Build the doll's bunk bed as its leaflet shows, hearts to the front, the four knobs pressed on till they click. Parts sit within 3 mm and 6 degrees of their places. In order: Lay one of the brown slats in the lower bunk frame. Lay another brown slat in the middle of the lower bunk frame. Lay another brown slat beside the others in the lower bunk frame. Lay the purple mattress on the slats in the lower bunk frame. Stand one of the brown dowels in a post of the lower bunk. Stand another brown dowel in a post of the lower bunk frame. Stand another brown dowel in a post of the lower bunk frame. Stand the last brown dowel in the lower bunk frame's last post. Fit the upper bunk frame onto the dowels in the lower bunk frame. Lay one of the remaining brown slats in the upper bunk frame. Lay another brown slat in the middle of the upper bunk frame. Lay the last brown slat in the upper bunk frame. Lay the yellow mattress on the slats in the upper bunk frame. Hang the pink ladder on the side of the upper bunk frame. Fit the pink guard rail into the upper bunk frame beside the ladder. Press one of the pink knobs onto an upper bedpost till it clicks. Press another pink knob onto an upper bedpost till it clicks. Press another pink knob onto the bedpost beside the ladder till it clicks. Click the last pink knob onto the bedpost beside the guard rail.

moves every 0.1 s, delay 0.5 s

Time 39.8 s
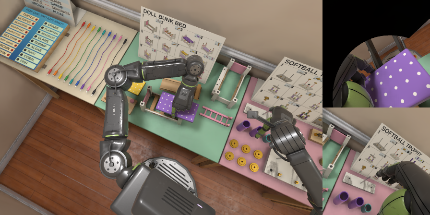C572 R594687295500600500559500581096t515488623i521606624m504606625r487607622l472604602e619666215 L514724326500600500536500593060t516504625i515403626m507455562r490457555l478458551e452685338

Lt499487501
hold
L500498499
hold
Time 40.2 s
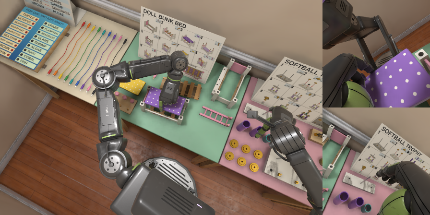C572 R593686295500600500559500581096t515488623i521606624m504606625r487607622l472604602e619666215 L503731334500600500536500593060t516504625i515403626m507455562r490457555l478458551e445686337

hold
L501499499
hold
hold
